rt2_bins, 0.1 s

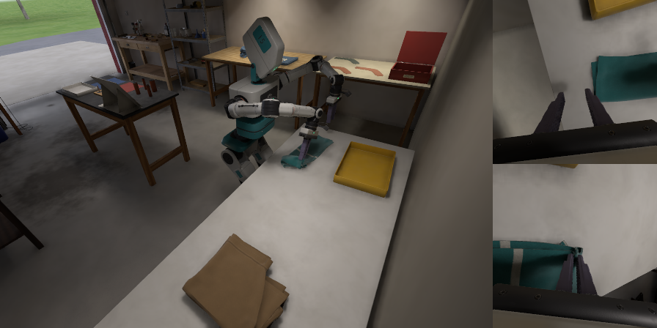R 468 -177 59, 0 -48 -88, -18 -86 47, 8. L 472 237 116, 0 0 -100, -5 -100 0, 46. Base. Camera 883 -1229 872, -49 63 -61, 81 58 -5

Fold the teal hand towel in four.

0 129 127 123 128 128 128 240 128 128 128 128 128 128 163 128 128 128
